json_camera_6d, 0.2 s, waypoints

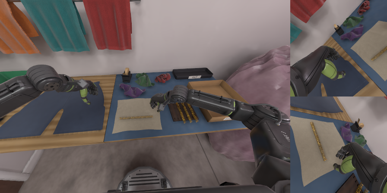R 69 76 615, -1 70 72, -69 -52 50, 25, tips 15 27 124, 21 67 126, 4 67 125, -12 67 122, -27 68 109. L -281 6 512, 0 70 72, -13 71 -69, 52, tips 15 -13 124, 21 -80 125, 4 -80 125, -12 -81 122, -27 -83 109. Base. Head -3 46. Camera 1344, 0 -69 -72
{"right": {"position": [0.069, 0.076, 0.615], "rotation": [-0.723, 0.491, -0.486, -0.691, -0.524, 0.498], "gripper": 0.025, "thumb": [0.015, 0.027, 0.124], "index": [0.021, 0.067, 0.126], "middle": [0.004, 0.067, 0.125], "ring": [-0.012, 0.067, 0.122], "little": [-0.027, 0.068, 0.109]}, "left": {"position": [-0.281, 0.006, 0.512], "rotation": [0.992, 0.091, -0.087, -0.125, 0.712, -0.691], "gripper": 0.052, "thumb": [0.015, -0.013, 0.124], "index": [0.021, -0.080, 0.125], "middle": [0.004, -0.080, 0.125], "ring": [-0.012, -0.081, 0.122], "little": [-0.027, -0.083, 0.109]}, "base": [0.000, 0.000, 0.000], "head": [-0.051, 0.805]}

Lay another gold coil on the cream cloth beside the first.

{"right": {"position": [0.092, 0.073, 0.619], "rotation": [-0.613, 0.563, -0.555, -0.790, -0.444, 0.422], "gripper": 0.024, "thumb": [0.015, 0.027, 0.124], "index": [0.021, 0.067, 0.125], "middle": [0.004, 0.066, 0.125], "ring": [-0.012, 0.067, 0.122], "little": [-0.027, 0.069, 0.109]}, "left": {"position": [-0.281, 0.006, 0.512], "rotation": [0.992, 0.091, -0.086, -0.126, 0.712, -0.691], "gripper": 0.052, "thumb": [0.015, -0.013, 0.124], "index": [0.021, -0.081, 0.125], "middle": [0.004, -0.081, 0.125], "ring": [-0.012, -0.081, 0.122], "little": [-0.027, -0.083, 0.109]}, "base": [0.000, 0.000, 0.000], "head": [-0.051, 0.805]}
